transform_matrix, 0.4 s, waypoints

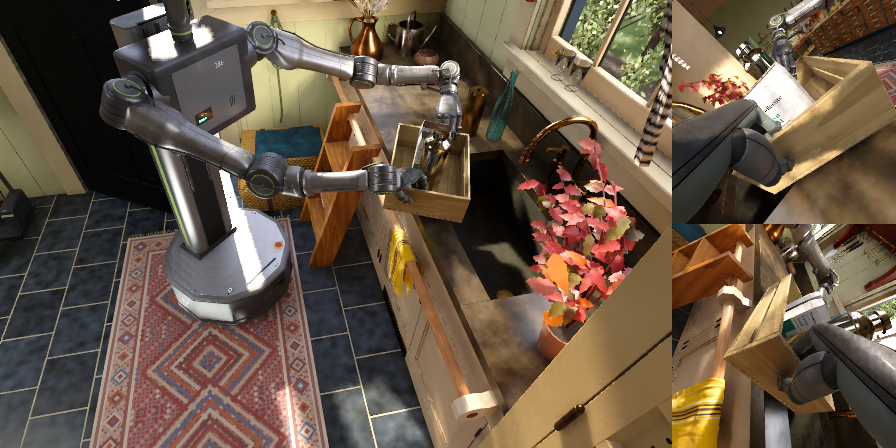R 781 190 879, 33 28 -90, -32 93 17, 5, tips 16 53 144, 24 74 152, 4 77 152, -16 81 146, -32 85 130. L 714 561 876, 23 -24 -94, -39 86 -32, 5, tips 19 -43 146, 27 -65 150, 4 -66 151, -16 -68 148, -32 -73 133. Camera 1153 -749 1798, -39 56 -73, 81 58 1
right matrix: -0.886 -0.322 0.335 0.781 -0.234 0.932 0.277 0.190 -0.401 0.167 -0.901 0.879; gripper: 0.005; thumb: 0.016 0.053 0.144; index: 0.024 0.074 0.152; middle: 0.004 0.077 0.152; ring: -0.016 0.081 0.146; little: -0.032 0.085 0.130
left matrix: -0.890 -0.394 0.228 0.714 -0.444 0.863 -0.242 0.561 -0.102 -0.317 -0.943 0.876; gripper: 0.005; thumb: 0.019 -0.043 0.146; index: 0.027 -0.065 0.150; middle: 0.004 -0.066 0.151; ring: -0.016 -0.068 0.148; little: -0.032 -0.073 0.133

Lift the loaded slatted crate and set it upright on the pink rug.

right matrix: -0.890 -0.296 0.347 0.786 -0.207 0.940 0.269 0.174 -0.406 0.168 -0.898 0.898; gripper: 0.000; thumb: 0.021 0.070 0.136; index: 0.024 0.049 0.142; middle: 0.005 0.057 0.145; ring: -0.015 0.073 0.143; little: -0.032 0.083 0.130
left matrix: -0.868 -0.436 0.240 0.711 -0.487 0.841 -0.235 0.575 -0.099 -0.321 -0.942 0.899; gripper: 0.000; thumb: 0.021 -0.066 0.136; index: 0.024 -0.047 0.142; middle: 0.005 -0.053 0.145; ring: -0.014 -0.057 0.143; little: -0.033 -0.061 0.130
